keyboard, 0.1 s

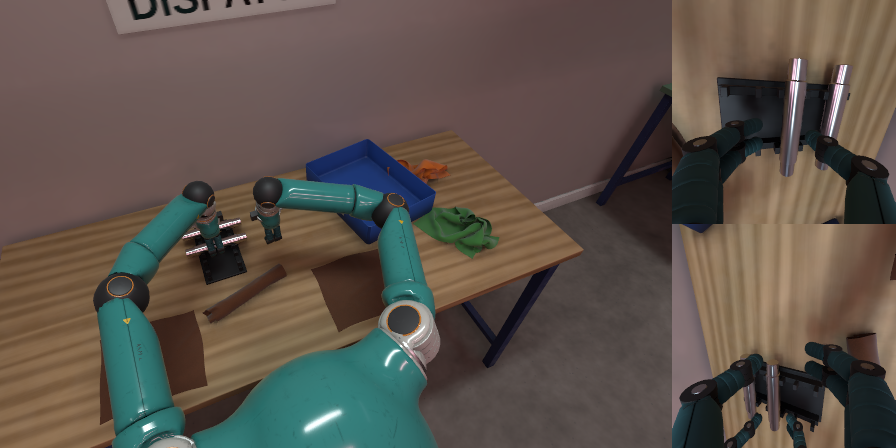R -188 856 806, -16 91 39, 41 42 -81, 45, tips 0 -32 145, 12 31 147, -12 31 146. L -342 888 780, -10 96 25, -41 -27 87, 46, tips 0 32 145, 12 -31 146, -12 -31 146. Base. Camera 977, 1 72 69, 100 -1 0

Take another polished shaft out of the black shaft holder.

R> d3 r1 w3 e1 j1 L> f3 w3 e1
